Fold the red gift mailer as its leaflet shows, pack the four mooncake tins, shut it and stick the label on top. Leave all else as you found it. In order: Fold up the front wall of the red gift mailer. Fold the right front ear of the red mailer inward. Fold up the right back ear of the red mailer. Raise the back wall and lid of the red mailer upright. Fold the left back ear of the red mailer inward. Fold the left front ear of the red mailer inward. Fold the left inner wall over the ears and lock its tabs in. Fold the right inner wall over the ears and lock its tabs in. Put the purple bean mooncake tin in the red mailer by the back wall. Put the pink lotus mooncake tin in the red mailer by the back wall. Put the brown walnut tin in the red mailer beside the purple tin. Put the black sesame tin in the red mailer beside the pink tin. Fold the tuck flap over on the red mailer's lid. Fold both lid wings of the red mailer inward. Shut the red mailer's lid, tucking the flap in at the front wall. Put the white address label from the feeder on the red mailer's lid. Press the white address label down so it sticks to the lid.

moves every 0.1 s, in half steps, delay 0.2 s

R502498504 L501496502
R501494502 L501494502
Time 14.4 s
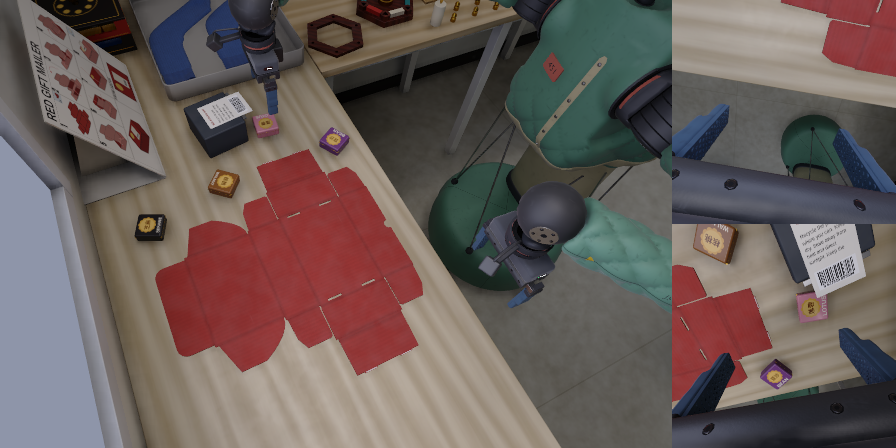C560 R469685439500600500463500593110e519645555 L581686331500600500463500593110e696650284

R501486502e497496486 L502486504e489490500
R503476501e497484486 L502476504e489478500
R503466503e495474489 L502466504e489466500
R502460504e495468489 L502458504e489460500
R502450504e497462486 L501450502e487456501
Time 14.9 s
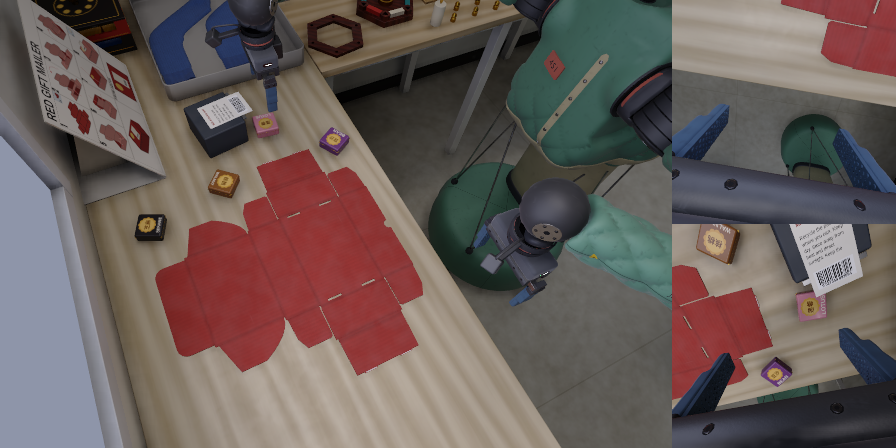C560 R469682439500600500463500593110e519643555 L581683331500600500463500593110e696648284

R501444502e496462484 L501444502e487458501
R501450502e496464484 L501450502e487458501
R501456502e497466486 L502454504e487458501
R502462504e495470487 L502460504e489462500
R502458504e495468487 L502456504e489460500
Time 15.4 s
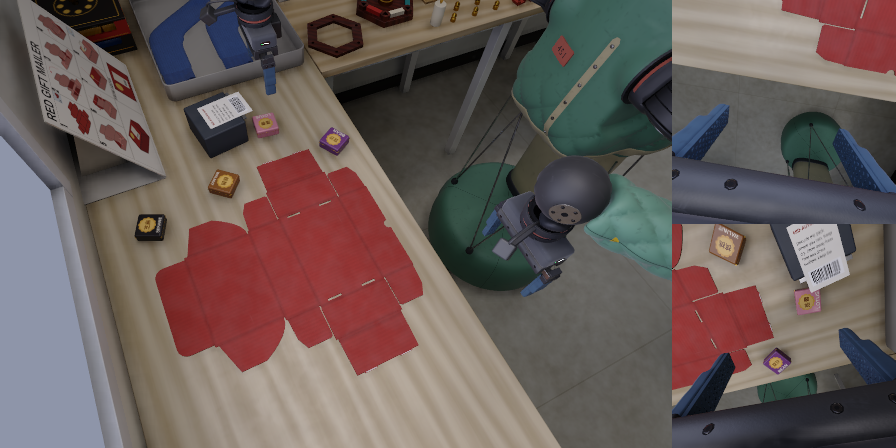C560 R469670439500600500463500593110e519632554 L581671331500600500463500593110e696637284

R501458502e495466487 L501458502e489458500
R503454501e497464486 L502456504e489456500
R503458503e497466486 L503456503e489460500
R502458504e497468486 L502456504e487462501
R502462504e495472487 L501462502e487464499
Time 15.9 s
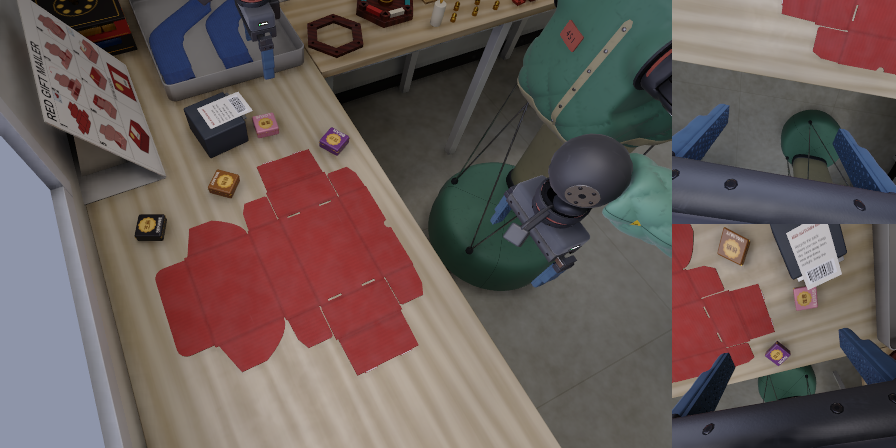C560 R469659439500600500463500593110e519621555 L581660331500600500463500593110e696626284

R501460502e494468485 L501458502e487460499
R501456502e497462486 L502454504e489454500
R502456504e497464486 L502456504e487458501
R503458503e497470486 L502460504e487462499
R502458504e494468485 L501458502e487460499
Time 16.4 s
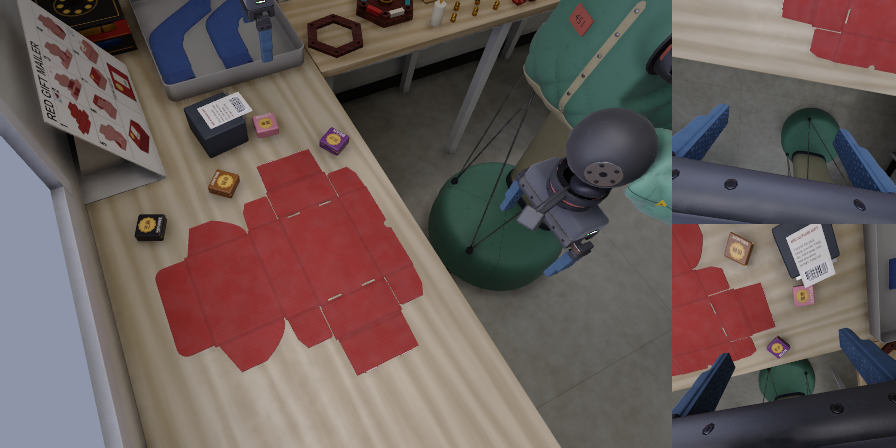C560 R469649439500600500463500593110e519610555 L581650331500600500463500593110e696616284

R501456502e496464484 L501454502e487456501
R501454502e496464484 L502454504e487456501
R503456503e496466484 L503456503e487460501
R502460504e495468487 L503458503e487462499
R502458504e494466485 L502456504e487458499
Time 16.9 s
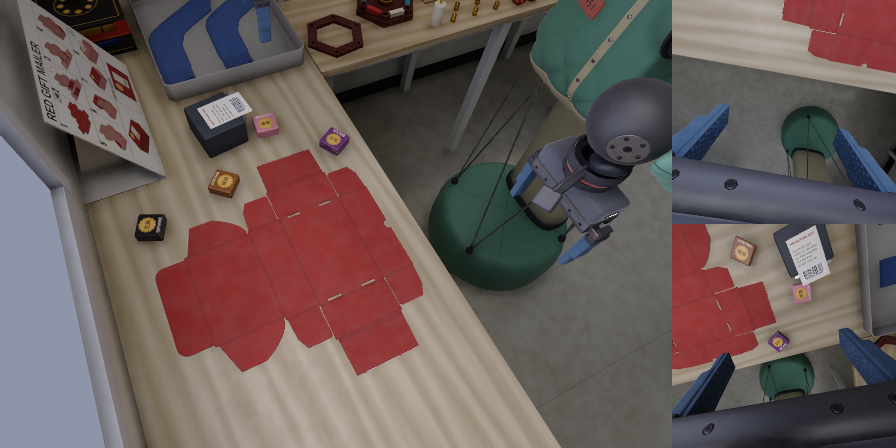C560 R469638439500600500463500593110e519600555 L581639331500600500463500593110e696605284

R502456504e496462484 L500456504e487454499
R502460504e496466484 L502460504e487456501
R502470504e494472485 L502468504e489462500
R502482504e494486485 L501480502e487474501
Le487492499
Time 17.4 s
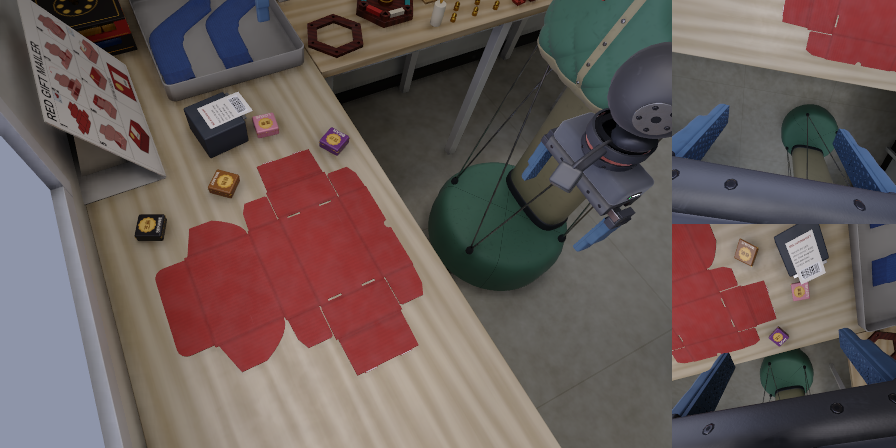C560 R469628439500600500463500593110e519589555 L581629331500600500463500593110e697594284

R501496502
hold
hold
hold
L504494505
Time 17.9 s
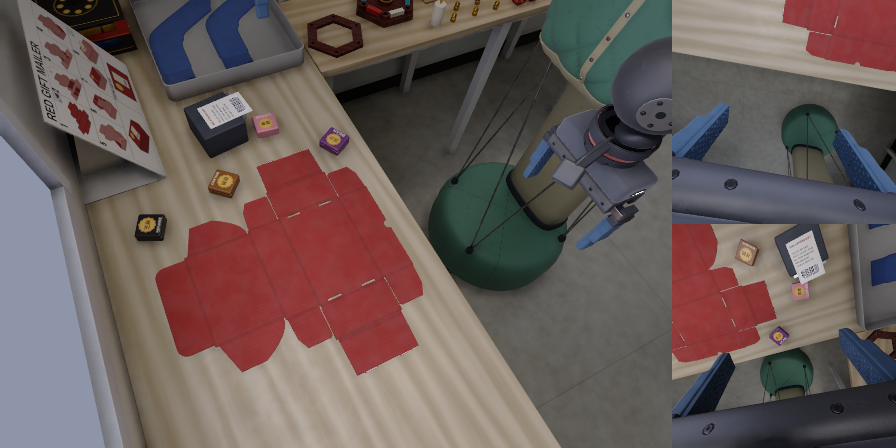C560 R469627438500600500463500593110e519586555 L581628331500600500463500593110e697591284

B505502505
B511506512
B518509518
B522512522
B525513525
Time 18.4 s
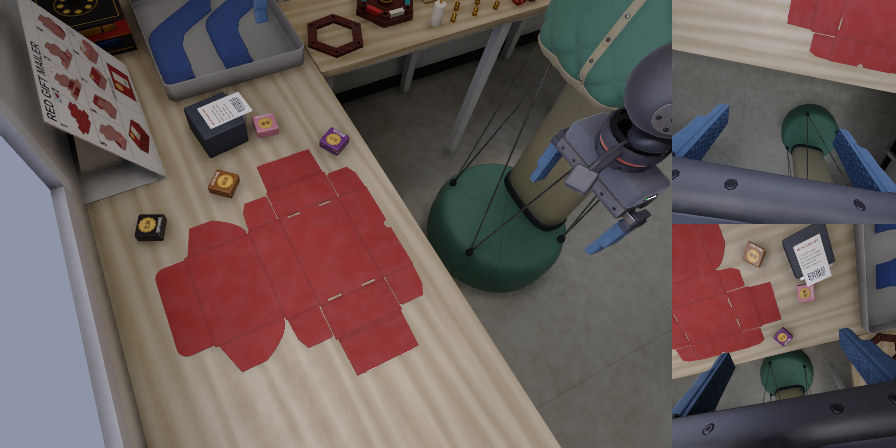C560 R468626429500600500460500592110e513586545 L583627325500600500460500592110e699591281

B524513524
B521511521
B515508516
B508504509
hold
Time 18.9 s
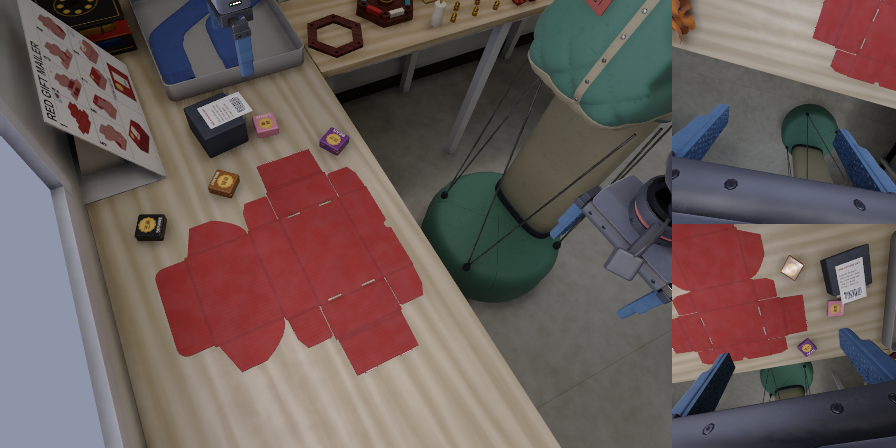C560 R464626400500600501453499588110e501586523 L587628306500600501453500588110e708591272

hold
hold
hold
R537542489501500497460 L460534514502516504490
R576580486503502497460 L421564534504534509500
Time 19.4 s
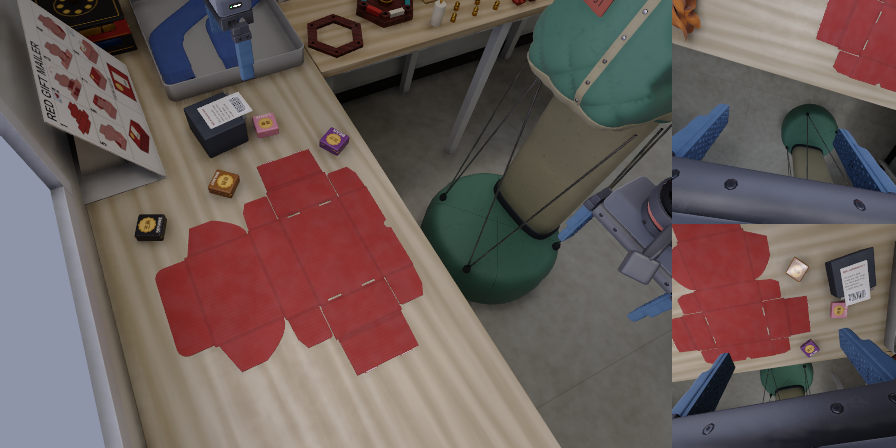C560 R464626400500600500452500588110e500586521 L588627306500600500452500588110e708591272

R592600486503502497460e491542489 L403578548502542510500
R590598487502502495479e491540484 L404576550503542512500e403504496
R592596488502502495500e491544478 L408574549503542512500e404508498
R596596487502504495500e490548471 L409576546503542512500e399518500
R595594483502502495500e491548467 L409576546503542512500e396524504
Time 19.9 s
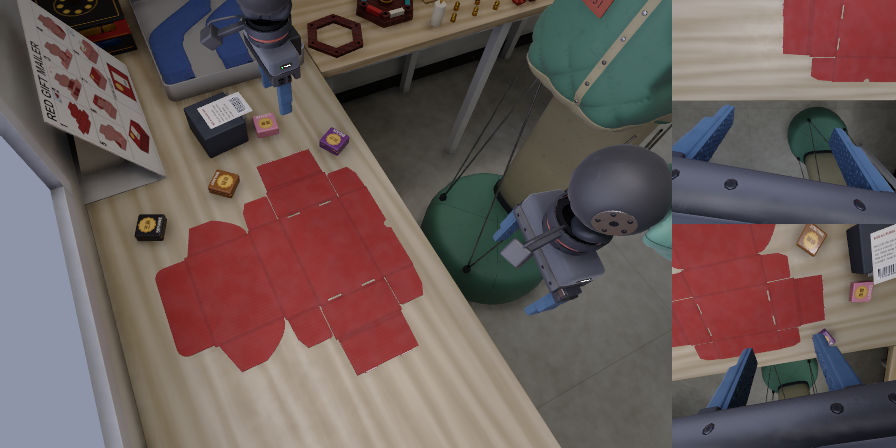C560 R484648396503600503454499589060e499593521 L566645315493600504482495598100e692592271

R593596484504502494500e491550458 L407578547505542513500e397524508
R593596484504502494500e493552462 L407578547505542513500
R591596484502502495500e494556459 L406576545503542512500
R591596484502502495500e495556457 L407574547503540512500
R593598485502502495500 L404576550503542512500
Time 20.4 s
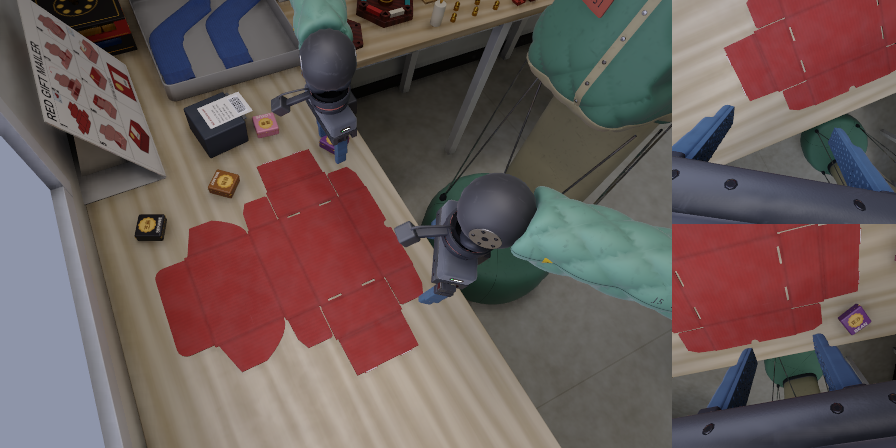C560 R509675391508600506456498590060e497604514 L542667326487598512520491597100e668597272

R591594484502502495500 L407576547503542512500
R593596484502502495500e503562443 L407578547503542514500e433538517
R595596483502502495500e504562440 L407578547503542514500e397566534
R591598484502504495500e508568441 L405576548503542512500e395572545
R573604488e510576451 L406580549504542509500
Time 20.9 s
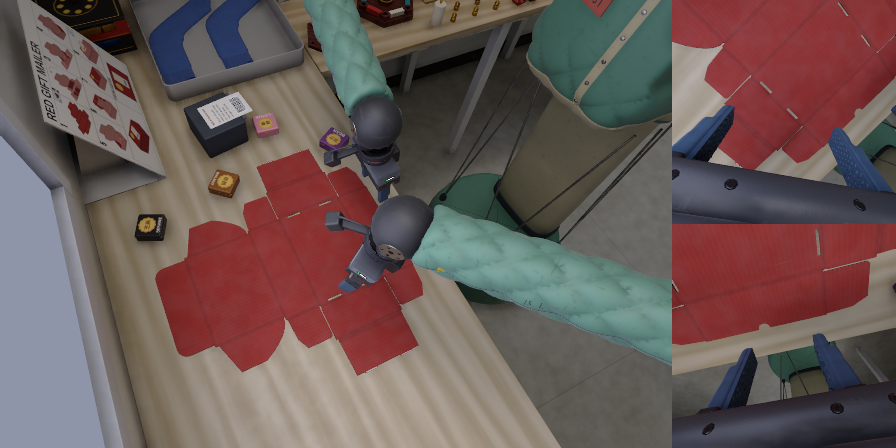C560 R533701386512599509457497590060e497618503 L517688337482596521556493582100e643607277

R551602492501502497500e511572459 L409574546503540512500
R530568499e509550470 L408578549503542512500
L411578547503540512500
L429586538502532510500
L451594529501522508500e439580557
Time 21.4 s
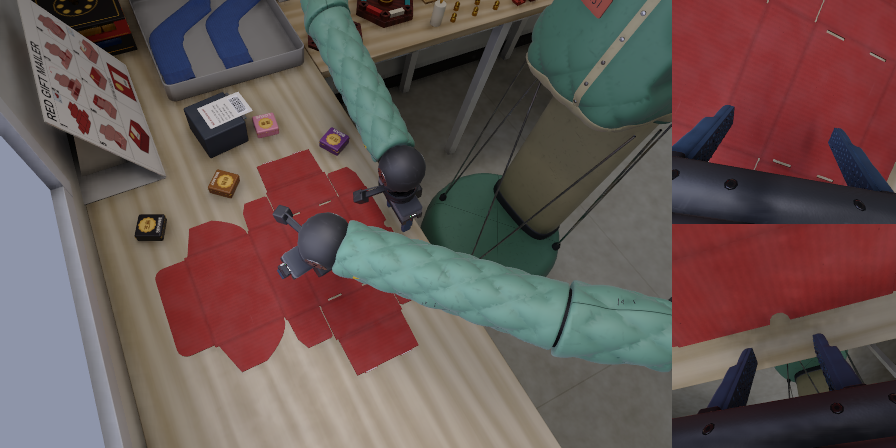C560 R547724383515598510459497591060e499633492 L492709349484594530583496555100e619624289

L476572514500512506500e460558540
L493538505
L502522499
L503520501
R501498502 L501522502
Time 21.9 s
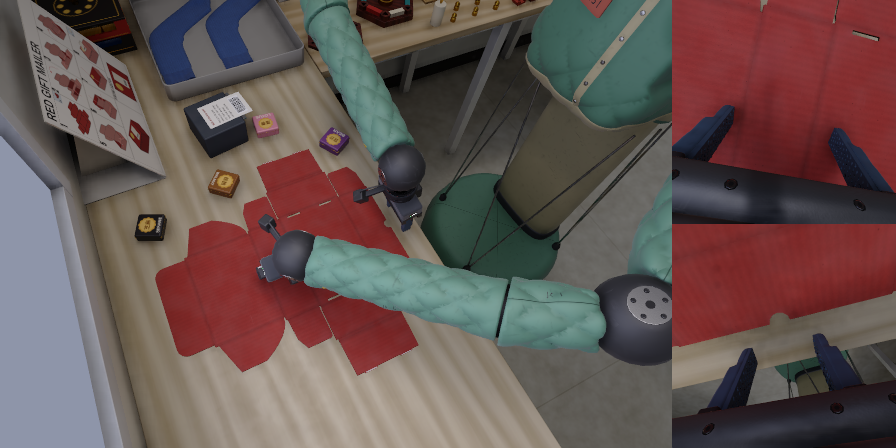C560 R547724384515598510459497591060e499633492 L483728353484593534591500542100e608638298

L501530502
L501532502
hold
hold
hold
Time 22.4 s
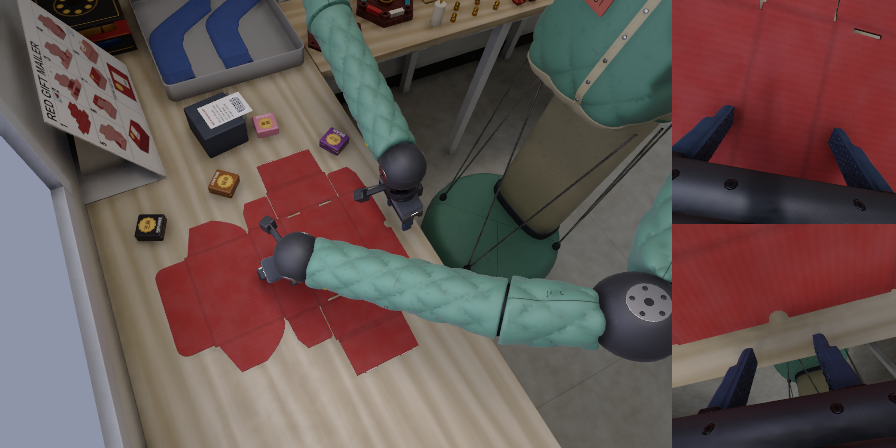C560 R547724384515598510459497591060e499633492 L483728353484593534591500542100e607640299

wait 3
R500496500
hold
R499496503
R499496503
hold
R501508502
R497526503500504500500
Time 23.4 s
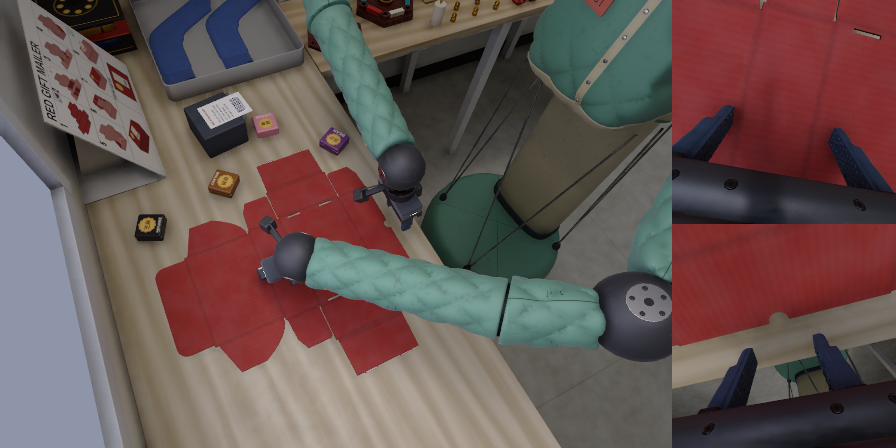C560 R547724384515598510459497591060e499634492 L483728353484593534591500542100e607640299

R494532502500506500500 L501534502
R494522500500508500500
R492508497500506500500
R482502492
R479500491498502501500
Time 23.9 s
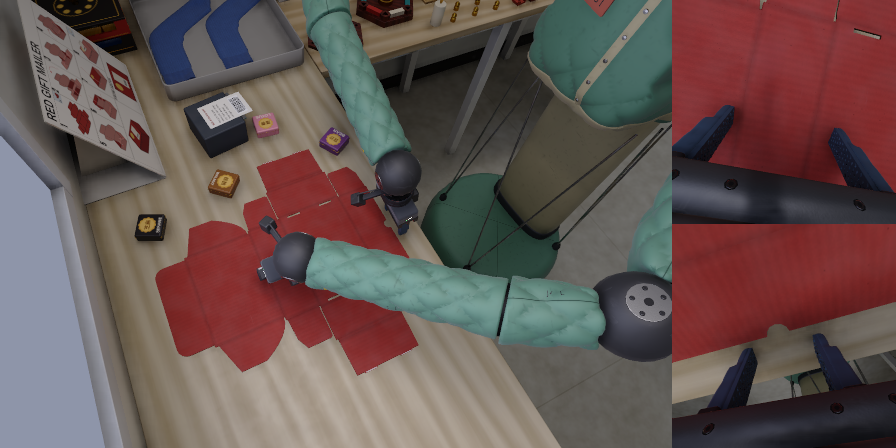C560 R546729384515598509462497593060e499637492 L483728353484593534591500542100e607640299

R485496495493502499500
R491492499486502497500
R492490501478504494500e497510546
R491490499478500494500
R489490500486492497500
